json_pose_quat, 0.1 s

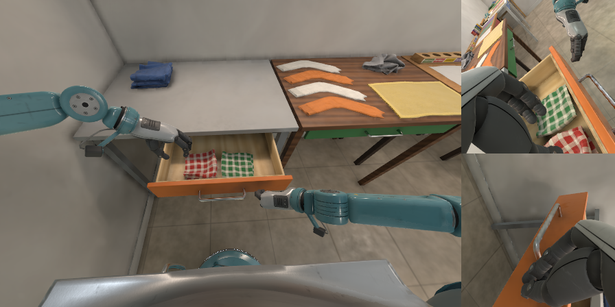R 359 -139 758, 56 0 -83, 0 100 0, 0, tips 15 40 125, 21 51 126, 4 53 126. L 440 148 918, 1 -9 -100, -14 99 -9, 42, tips 15 -18 124, 21 -75 126, 4 -75 125. Base. Head -3 54. Camera 164 -4 1295, 58 -3 -81, -5 -100 0
{"right": {"position": [0.359, -0.139, 0.758], "rotation": [0.295, -0.002, 0.956, 0.001], "gripper": 0.000, "thumb": [0.015, 0.040, 0.125], "index": [0.021, 0.051, 0.126], "middle": [0.004, 0.053, 0.126]}, "left": {"position": [0.440, 0.148, 0.918], "rotation": [0.003, -0.068, 0.997, -0.045], "gripper": 0.042, "thumb": [0.015, -0.018, 0.124], "index": [0.021, -0.075, 0.126], "middle": [0.004, -0.075, 0.125]}, "base": [0.000, 0.000, 0.000], "head": [-0.051, 0.949]}

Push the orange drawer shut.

{"right": {"position": [0.363, -0.139, 0.750], "rotation": [0.357, -0.002, 0.934, 0.002], "thumb": [0.017, 0.057, 0.118], "index": [0.020, 0.040, 0.121], "middle": [0.004, 0.048, 0.123]}, "left": {"middle": [0.004, -0.076, 0.125]}}
